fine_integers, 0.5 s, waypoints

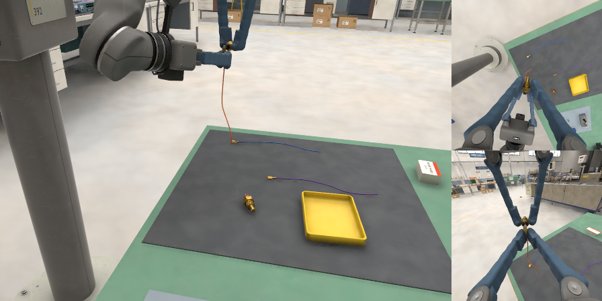R 549 -187 207, 64 74 -21, 76 -64 8, 2. L 568 -163 238, -4 -5 -100, 77 -64 0, 16. Camera 582 -906 365, -3 89 -46, 100 4 3
54891,-18670,20714,-18979,-9650,-15970,202,56759,-16278,23764,28237,13142,-902,1553

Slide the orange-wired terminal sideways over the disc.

56196,-19846,21726,-16779,-18270,-21811,0,56767,-16256,23670,28250,13149,-862,0
